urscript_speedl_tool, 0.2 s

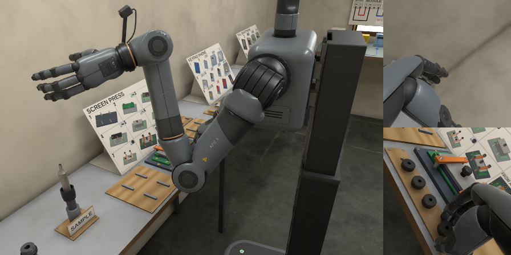R 43 721 1130, 0 100 0, -100 0 1, 29, tips 17 24 123, 26 69 125, 6 70 125, -13 40 66. L -301 198 645, -94 17 31, 28 -16 95, 96, tips 17 13 122, 29 -106 123, 6 -107 125, -18 -107 121. Base. Camera 1545, -1 48 88, 100 3 0

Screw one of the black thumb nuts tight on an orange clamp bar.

speedl(in_tool([0.001, 0.002, 0.002, 0.00, 0.00, 0.00]), a=5) # right
rq_move(182) # right
set_thumb([0.000, 0.005, 0.000]) # right
set_index([0.000, -0.010, 0.000]) # right
set_middle([0.000, -0.009, 0.000]) # right
set_ring([0.000, 0.000, 0.000]) # right
speedl(in_tool([0.000, 0.000, 0.000, 0.00, 0.00, 0.00]), a=5) # left
rq_move(0) # left
set_thumb([0.000, 0.000, 0.000]) # left
set_index([0.000, 0.000, 0.000]) # left
set_middle([0.000, 0.000, 0.000]) # left
set_ring([0.000, 0.000, 0.000]) # left
set_base([0.000, 0.000, 0.00])
